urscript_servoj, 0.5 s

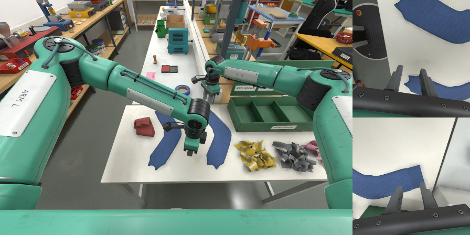R joints 90 27 -101 72 -87 79 -67, 713 -177 118, 0 1 -100, 93 37 0, 37. L joints 100 7 -108 114 92 -71 1, 401 -61 134, 0 1 -100, 97 -23 0, 36. Torso joints 694. Base. Head 0 49. Camera 135 -2 632, 66 0 -75, 0 -100 0
servoj([1.5651, 0.4774, -1.7651, 1.2554, -1.5122, 1.3773, -1.1729]) # right
rq_move(170) # right
servoj([1.7389, 0.1291, -1.8841, 1.9893, 1.6035, -1.2456, 0.0261]) # left
rq_move(172) # left
set_torso([0.694])
set_base([0.000, 0.000, 0.0000])
set_head([-0.0013, 0.8488])

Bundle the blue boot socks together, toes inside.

servoj([1.5331, 0.4430, -1.7704, 1.1714, -1.5243, 1.3549, -1.2632]) # right
rq_move(176) # right
servoj([1.6829, -0.0387, -1.8931, 1.8437, 1.5848, -1.2296, -0.0810]) # left
set_torso([0.692])
set_base([0.000, 0.000, 0.0001])
